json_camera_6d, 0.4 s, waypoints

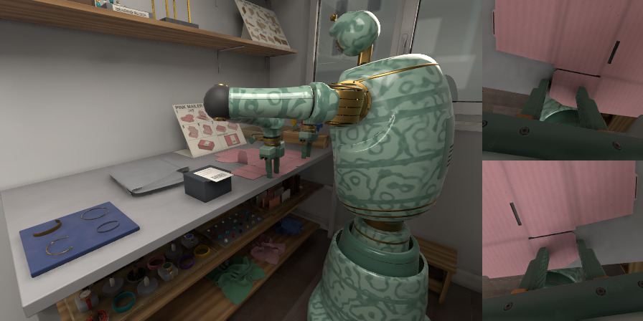R 326 -25 1144, -4 97 23, 64 -16 75, 42. L 129 49 918, 8 93 36, 64 -32 70, 41. Base. Camera 338, -2 -95 -30
{"right": {"position": [0.326, -0.025, 1.144], "rotation": [-0.770, -0.179, 0.613, 0.637, -0.157, 0.754], "gripper": 0.042}, "left": {"position": [0.129, 0.049, 0.918], "rotation": [-0.765, -0.178, 0.619, 0.639, -0.324, 0.698], "gripper": 0.041}, "base": [0.000, 0.000, 0.000]}

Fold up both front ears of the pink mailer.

{"right": {"position": [0.322, -0.022, 1.143], "rotation": [-0.770, -0.179, 0.613, 0.637, -0.146, 0.757], "gripper": 0.040}, "left": {"position": [0.132, 0.052, 0.924], "rotation": [-0.764, -0.178, 0.620, 0.639, -0.342, 0.689], "gripper": 0.040}, "base": [0.000, 0.000, 0.000]}
